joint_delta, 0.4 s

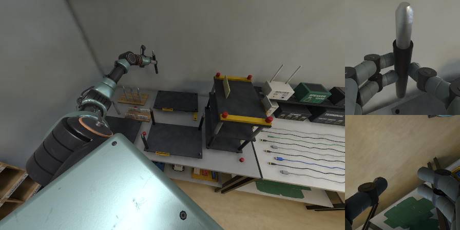R joints -40 12 130 0 -85 -70, 227 -302 811, 9 -15 -98, 21 97 -12, 36, tips 0 -27 145, 12 26 147, -12 26 147. L joints 26 58 63 74 -38 64, 664 682 1139, 90 12 -41, 13 -99 -1, 10, tips 0 14 143, 12 -14 146, -12 -12 144. Torso joints 785. Base. Head 40 50. Camera 111 49 1542, 49 41 -77, 64 -77 0

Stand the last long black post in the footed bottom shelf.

R499501500501500501501t500500500i500500500m500500500 L454508549517511509490t500468480i500531483m500525487 B500500500
